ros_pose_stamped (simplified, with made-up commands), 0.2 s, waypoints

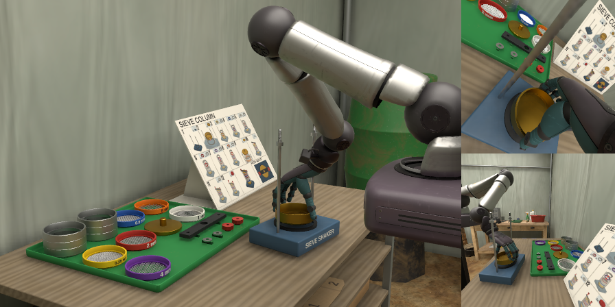R 429 -214 81, -2 1 -100, 98 -17 -3, 96, tips 15 -11 123, 22 99 125, 4 100 125, -13 96 121, -28 91 109. Base. Camera -113 1058 551, 48 -84 -23, -87 -50 0
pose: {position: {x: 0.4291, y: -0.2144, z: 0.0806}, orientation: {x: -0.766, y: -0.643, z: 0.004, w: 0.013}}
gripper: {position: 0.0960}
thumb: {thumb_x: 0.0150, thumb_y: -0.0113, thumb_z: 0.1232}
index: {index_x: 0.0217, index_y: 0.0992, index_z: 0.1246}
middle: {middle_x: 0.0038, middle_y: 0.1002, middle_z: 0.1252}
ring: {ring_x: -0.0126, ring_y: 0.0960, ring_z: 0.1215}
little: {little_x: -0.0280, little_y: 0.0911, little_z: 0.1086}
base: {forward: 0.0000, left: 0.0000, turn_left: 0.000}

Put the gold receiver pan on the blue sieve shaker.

pose: {position: {x: 0.4275, y: -0.2137, z: 0.0687}, orientation: {x: -0.766, y: -0.642, z: 0.005, w: 0.013}}
gripper: {position: 0.0801}
thumb: {thumb_x: 0.0149, thumb_y: 0.0407, thumb_z: 0.1243}
index: {index_x: 0.0206, index_y: 0.0685, index_z: 0.1248}
middle: {middle_x: 0.0046, middle_y: 0.0820, middle_z: 0.1244}
ring: {ring_x: -0.0116, ring_y: 0.0891, ring_z: 0.1225}
little: {little_x: -0.0280, little_y: 0.0910, little_z: 0.1086}
base: {forward: 0.0004, left: 0.0001, turn_left: 0.000}
